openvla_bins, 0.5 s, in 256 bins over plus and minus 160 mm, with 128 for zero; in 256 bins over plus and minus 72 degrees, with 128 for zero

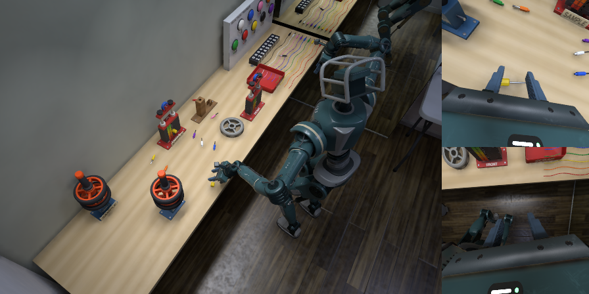R 544 -445 1719, -24 48 85, 39 -75 53, 50. L -47 155 1668, -66 24 71, 32 -77 56, 46. Base. Camera 1521, -1 -59 -81

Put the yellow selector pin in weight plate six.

128 128 128 128 128 128 117 127 130 124 130 152 166 106 128 128 128
